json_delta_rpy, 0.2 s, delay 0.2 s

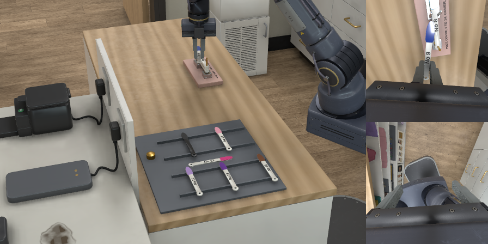R 251 -169 281, 0 0 -100, -31 -95 0, 110. L 537 264 118, 0 0 -100, -74 -67 0, 11. Base. Camera -666 1672 1000, 57 -63 -53, -75 -66 -2

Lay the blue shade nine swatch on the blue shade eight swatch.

{"right": {"position": {"x": 0.0, "y": -0.5, "z": -0.1}}, "left": {"position": {"x": 8.8, "y": -17.6, "z": -7.4}, "rotation": {"roll": 0.0, "pitch": -0.1, "yaw": 4.5}, "grip": 0.07}}
